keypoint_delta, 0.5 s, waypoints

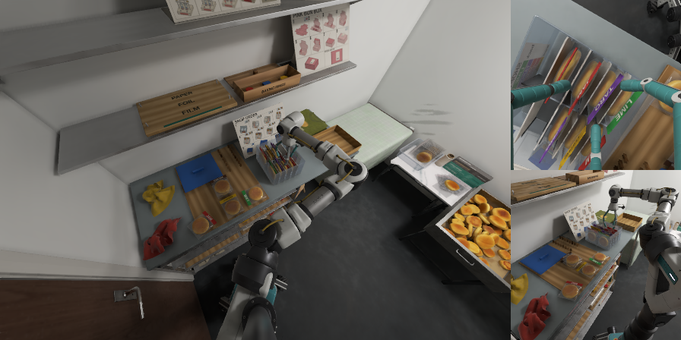R 184 860 655, -2 100 -4, -89 -4 -45, 77, tips 0 -45 199, 38 22 200, -39 22 200. Base. Head -68 56. Camera 1054, 0 84 55, 100 0 0

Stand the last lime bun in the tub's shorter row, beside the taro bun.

R323545373524497500499504492t500495500i506503500m495503500 B500500500 E501500
